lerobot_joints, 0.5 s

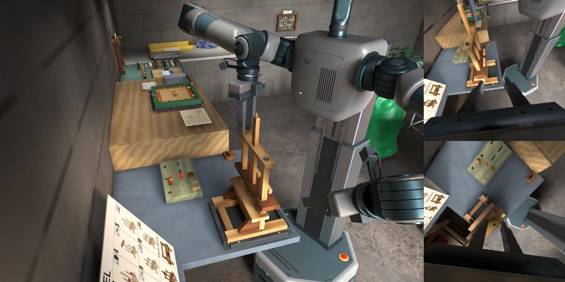R joints 113 17 -99 110 -70 81 -12, 492 6 326, 0 0 -100, -98 -22 0, 37. L joints 72 65 -68 89 -49 92 -84, 532 334 267, -27 -70 -66, -94 35 0, 60. Torso joints 790. Base. Camera 1054 623 759, -49 -71 -50, -81 58 -3
{"right_j1.pos": 113.4, "right_j2.pos": 16.5, "right_j3.pos": -98.5, "right_j4.pos": 110.1, "right_j5.pos": -69.7, "right_j6.pos": 81.2, "right_j7.pos": -12.1, "right_grip.pos": 29, "left_j1.pos": 71.8, "left_j2.pos": 64.8, "left_j3.pos": -67.6, "left_j4.pos": 89.5, "left_j5.pos": -49.1, "left_j6.pos": 92.1, "left_j7.pos": -84.0, "left_grip.pos": 47, "t1.pos": 789.6, "forward.pos": 0.0, "left.pos": 0.0, "turn_left.pos": 0.0}

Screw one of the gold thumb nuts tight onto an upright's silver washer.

{"right_j1.pos": 106.9, "right_j2.pos": 17.1, "right_j3.pos": -90.5, "right_j4.pos": 110.2, "right_j5.pos": -73.7, "right_j6.pos": 88.6, "right_j7.pos": -80.2, "right_grip.pos": 29, "left_j1.pos": 71.9, "left_j2.pos": 64.8, "left_j3.pos": -67.5, "left_j4.pos": 89.5, "left_j5.pos": -49.0, "left_j6.pos": 92.1, "left_j7.pos": -84.0, "left_grip.pos": 47, "t1.pos": 789.4, "forward.pos": -0.1, "left.pos": -0.1, "turn_left.pos": 0.0}
